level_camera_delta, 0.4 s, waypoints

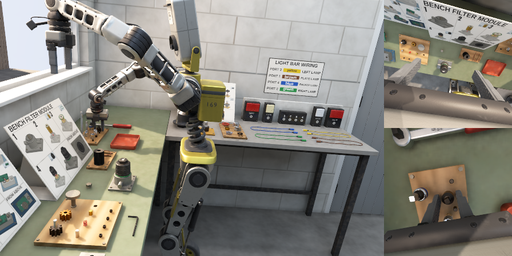R -488 573 1551, -2 97 26, 100 0 9, 33. L -436 157 997, 0 100 0, -2 0 100, 110. Base. Camera 605, 3 32 95, 100 -9 0

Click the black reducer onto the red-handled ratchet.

R500495501500500500467 B500500500
